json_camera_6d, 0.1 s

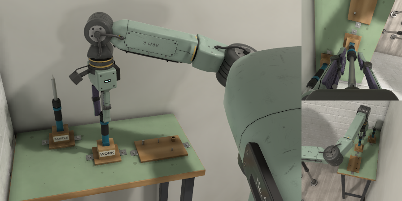R -132 33 968, -2 86 52, 45 47 -76, 30. Base. Camera 692, 2 -85 -52
{"arm": {"position": [-0.132, 0.033, 0.968], "rotation": [0.891, -0.218, 0.399, 0.454, 0.470, -0.757], "gripper": 0.030}, "base": [0.000, 0.000, 0.000]}

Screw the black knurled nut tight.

{"arm": {"position": [-0.133, 0.033, 0.968], "rotation": [0.563, -0.417, 0.713, 0.826, 0.306, -0.473], "gripper": 0.030}, "base": [0.000, 0.000, 0.000]}
